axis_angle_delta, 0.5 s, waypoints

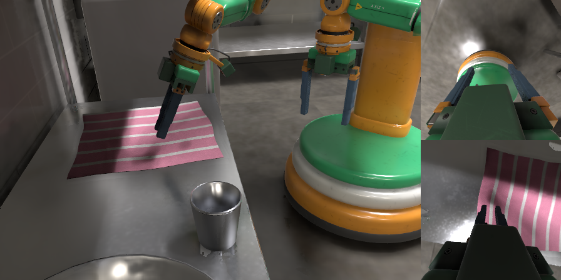R 492 -258 366, 33 -27 -91, -59 -80 2, 20. L 224 -40 352, 0 0 -100, 0 -100 0, 80. Camera 901 220 682, -66 -57 -49, -63 77 -4

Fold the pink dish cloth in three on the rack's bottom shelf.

right position: 3.4 0.1 -0.8; rotation: -0.26 -0.64 -0.72 4.6
left position: 0.0 0.0 0.0; rotation: -0.99 -0.15 -0.06 0.1
